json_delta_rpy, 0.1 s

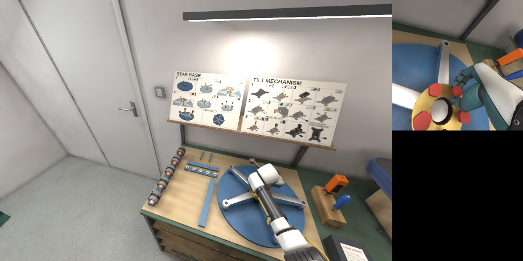R 431 -513 113, 1 1 -100, 30 -95 -1, 19, tips 15 30 124, 24 63 125, 6 65 125, -10 43 56, -22 42 51. Base. Head -13 35. Camera 78 -24 817, 80 -18 -58, -22 -98 0

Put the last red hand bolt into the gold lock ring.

{"arm": {"position": {"x": 0.6, "y": -0.8, "z": -0.1}, "rotation": {"roll": 0.0, "pitch": 0.0, "yaw": -10.4}, "grip": 0.04, "thumb": {"thumb_x": -0.1, "thumb_y": -1.4, "thumb_z": 0.0}, "index": {"index_x": 0.1, "index_y": 1.7, "index_z": -0.2}}}
